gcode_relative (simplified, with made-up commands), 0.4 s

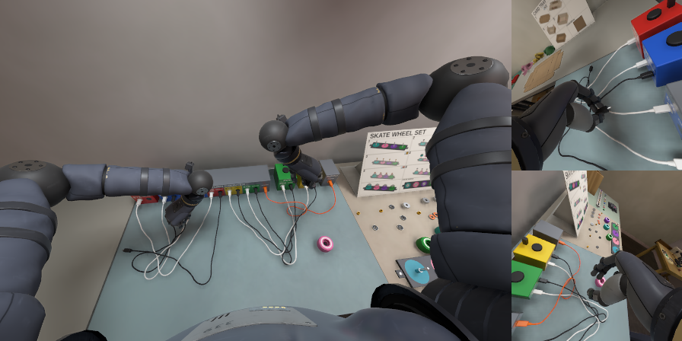R 440 -199 232, 5 -2 -100, -23 -97 0, 25, tips 15 27 125, 24 67 125, 6 67 125, -10 41 66, -22 40 59. L 430 221 80, 4 0 -100, 31 -95 1, 6, tips 15 -38 123, 23 -59 125, 6 -59 125, -10 -43 56, -22 -42 51. Base. Head -7 50. Camera 127 -9 681, 64 -8 -77, -12 -99 0

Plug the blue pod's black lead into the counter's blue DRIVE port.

T1 G91 G1 X0.0 Y0.0 Z0.0 A0.0 B0.0 C0.0 S25.4
T2 G91 G1 X9.4 Y-39.1 Z-12.4 A1.2 B-4.5 C-9.2 S0.0
